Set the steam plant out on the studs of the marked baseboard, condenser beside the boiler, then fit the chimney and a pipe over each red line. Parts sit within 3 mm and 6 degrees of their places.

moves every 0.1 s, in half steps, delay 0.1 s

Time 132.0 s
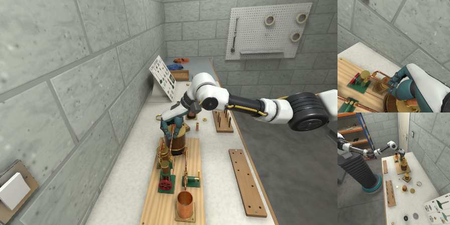C531 R493600374497600497402498519004t514537626i524555627m506557626r490543556l478542551e596571359

Rt500494499i500508499m500507499r500499501l500500501
Rt501483499i499518499m500518500r500498504l500499504
Rt501479499i499522499m500521500l500499503
Rm500514500r500499506l501498505
Rt500492500i500507500r500499505l500500503
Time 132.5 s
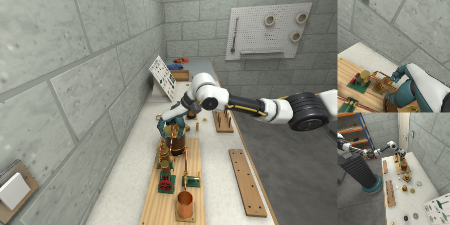C531 R493600374497600497402498519047t515516624i523578626m506579625r490541560l478540555e596571359

Rr500500504l500500503
Rr500500502l500500502
Rr500500502
R505490497
R511470496l501500501
R525448495r500500501
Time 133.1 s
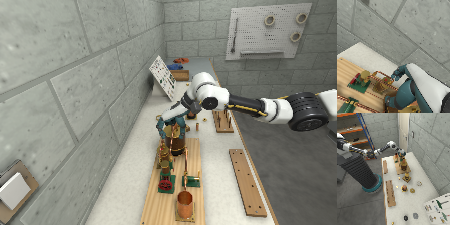C531 R494599374497600497402498519051t515514625i523579626m506579625r490541565l478540558e596571359

R552436491
R578434484l500499501
R597436479
R602440476
R598448477
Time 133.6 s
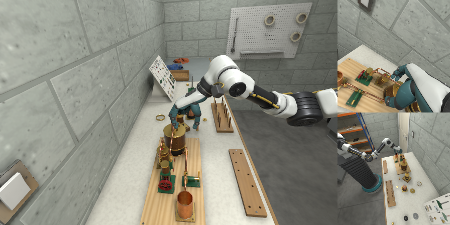C531 R511584370496600498402497519051t515514625i523579626m506579625r490540566l479539560e607576374

R585460479
R566480484
R547494488
R524502492
hold
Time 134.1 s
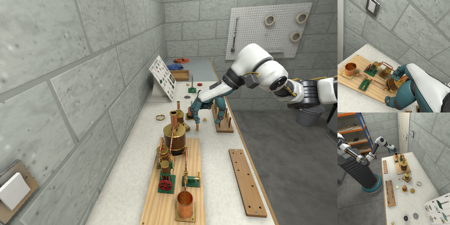C531 R525580367497600498402497519051t515514625i523579626m506579625r490540566l479539560e617572390

R501498496
hold
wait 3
R500496498
hold
hold
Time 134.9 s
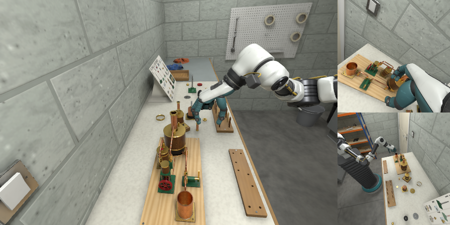C531 R525580367497600497402498519051t515514625i523579626m506579625r490540566l479539560e617572390

hold
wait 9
R500496498
hold
hold
hold
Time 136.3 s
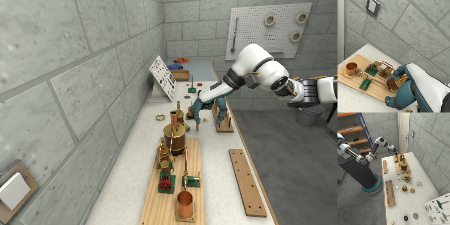C531 R525580367497600497402498519051t515514625i523579626m506579625r490540566l479539560e617572389

done
